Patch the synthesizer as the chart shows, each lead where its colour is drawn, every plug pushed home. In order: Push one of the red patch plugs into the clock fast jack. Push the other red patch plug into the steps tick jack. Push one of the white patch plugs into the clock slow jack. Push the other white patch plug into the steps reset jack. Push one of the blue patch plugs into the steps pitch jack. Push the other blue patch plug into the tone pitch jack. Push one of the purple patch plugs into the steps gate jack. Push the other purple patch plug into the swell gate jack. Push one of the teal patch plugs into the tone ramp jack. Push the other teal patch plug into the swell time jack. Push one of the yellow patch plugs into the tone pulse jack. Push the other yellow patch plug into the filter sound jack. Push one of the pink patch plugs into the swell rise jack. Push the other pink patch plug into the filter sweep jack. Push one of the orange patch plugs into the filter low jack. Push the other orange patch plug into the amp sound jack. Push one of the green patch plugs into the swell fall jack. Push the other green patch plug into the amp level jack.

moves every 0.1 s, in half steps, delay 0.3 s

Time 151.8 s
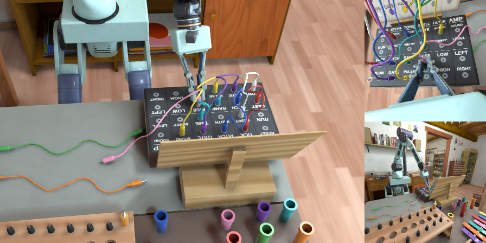C550 R522711456516583447404500471011e464581511

hold
R500512500
R500504500505500504510
R500502500504500501509
R502500501502500501500
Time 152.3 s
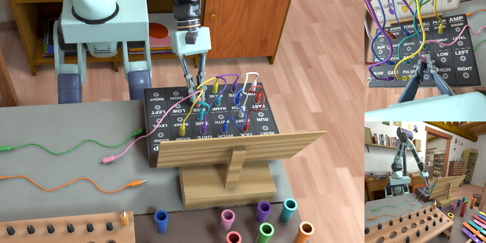C550 R522712456516583447404500471011e465581510

hold
Re496500492
R500500500e491502482
Re485504474
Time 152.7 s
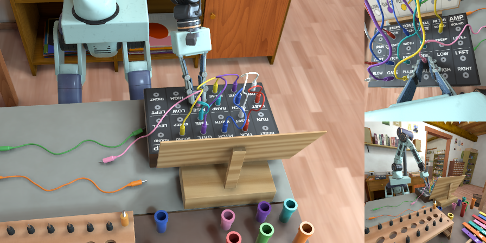C550 R522712456515584448404500471020e465581510

Re482506471
Re482506471
Re481508467
Re480510464
